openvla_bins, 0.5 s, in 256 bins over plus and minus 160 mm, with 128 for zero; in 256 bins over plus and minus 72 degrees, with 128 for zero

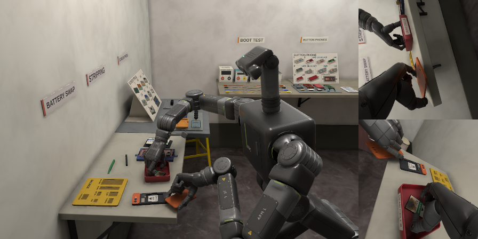R -96 233 1230, 0 93 36, -51 32 -80, 29, tips 16 16 107, 16 76 108, 6 44 74, -10 40 65, -21 39 59. L -20 300 1029, -63 72 -28, 63 28 -72, 41, tips 14 -9 124, 16 -84 126, 6 -45 63, -10 -43 56, -22 -42 51. Base. Camera 678, -1 -93 -37

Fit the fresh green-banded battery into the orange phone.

131 68 149 150 89 150 76 128 128 128 128 129 128 128 128 128 128 128 128 128 128 128 128 128 128 128 128 128 68 128 128 128 128 128 128 128 128 128 128 128 128 128 128 128 128 128 128
